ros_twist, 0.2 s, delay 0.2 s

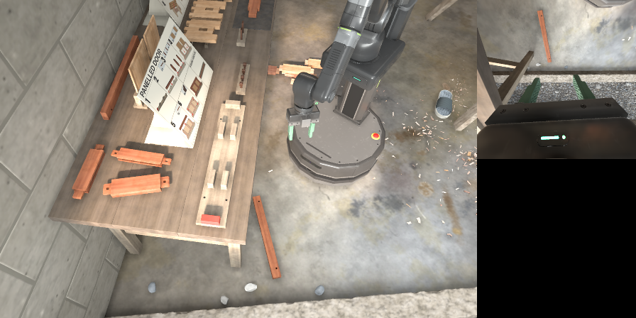R 575 44 800, 12 13 -98, -76 65 0, 66. Base. Camera 1325 394 1849, -41 -37 -83, -65 76 -2

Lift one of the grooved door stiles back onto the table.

twist: {linear: {x: -0.001, y: -0.002, z: -0.073}, angular: {x: 0.00, y: 0.00, z: 0.00}}
gripper: {position: 0.066}
cmd_vel: {linear: {x: 0.000, y: 0.000}, angular: {z: 0.00}}
